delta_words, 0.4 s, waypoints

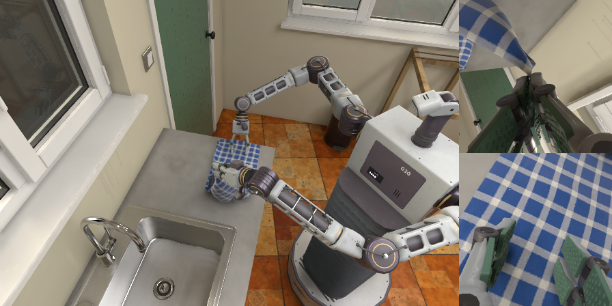R 60 1151 1038, -4 81 -59, -100 1 8, 57. L -33 887 705, -63 49 60, -76 -24 -60, 2. Camera 2090, 1 75 66, 100 -1 0

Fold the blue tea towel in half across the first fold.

R right 1 down 3 away 30 tipaway 1 ccw 1 close 1 L right 0 tipaway 0 close 2
